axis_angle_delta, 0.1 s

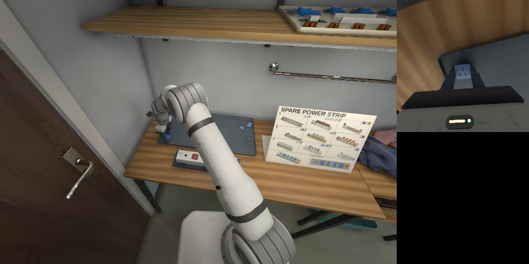R 600 367 23, 0 0 -100, 96 -28 0, 36. Base. Camera 3 153 726, 67 2 -74, 4 -100 0

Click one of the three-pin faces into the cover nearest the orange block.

position: -0.1 0.0 2.8; rotation: 0.51 -0.86 0.08 0.1; gripper: 0.0
